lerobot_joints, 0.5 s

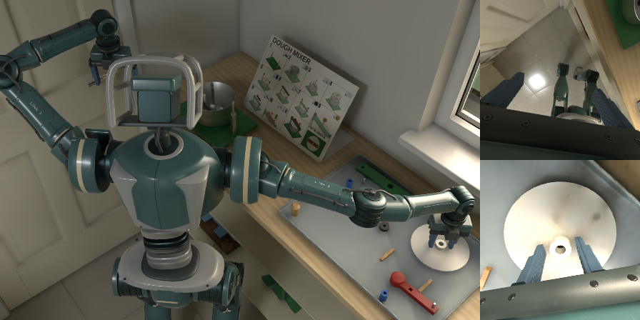R joints 103 109 -117 43 -82 77 -66, 75 -804 848, -1 -1 -100, 1 -100 1, 48. L joints 151 48 -119 109 132 -97 53, 357 218 1177, 0 0 -100, 0 -100 0, 110. Torso joints 374. Base. Camera -907 -292 2203, 68 7 -73, 10 -100 -1
{"right_j1.pos": 102.7, "right_j2.pos": 108.6, "right_j3.pos": -117.3, "right_j4.pos": 43.4, "right_j5.pos": -82.2, "right_j6.pos": 76.6, "right_j7.pos": -65.6, "right_grip.pos": 44, "left_j1.pos": 150.6, "left_j2.pos": 47.7, "left_j3.pos": -119.2, "left_j4.pos": 108.9, "left_j5.pos": 131.5, "left_j6.pos": -96.6, "left_j7.pos": 53.2, "left_grip.pos": 100, "t1.pos": 373.9, "forward.pos": 0.0, "left.pos": 0.0, "turn_left.pos": 0.0}

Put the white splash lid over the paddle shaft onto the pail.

{"right_j1.pos": 102.6, "right_j2.pos": 108.7, "right_j3.pos": -117.3, "right_j4.pos": 43.7, "right_j5.pos": -82.2, "right_j6.pos": 76.5, "right_j7.pos": -65.5, "right_grip.pos": 5, "left_j1.pos": 150.6, "left_j2.pos": 47.7, "left_j3.pos": -119.2, "left_j4.pos": 108.9, "left_j5.pos": 131.5, "left_j6.pos": -96.6, "left_j7.pos": 53.2, "left_grip.pos": 100, "t1.pos": 373.9, "forward.pos": 0.0, "left.pos": 0.0, "turn_left.pos": 0.0}
